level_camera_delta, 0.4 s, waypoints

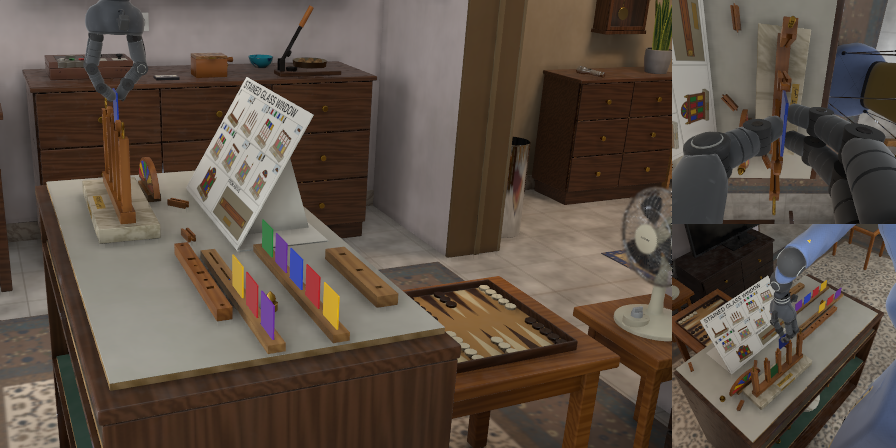R -432 320 1647, -4 100 -2, -92 -5 -39, 0, tips 0 -11 177, 15 11 178, -15 10 178. Base. Camera 610, 1 34 94, 100 -4 0

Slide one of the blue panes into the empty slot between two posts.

R500590500t500508496i500494498m500493497 B500500500
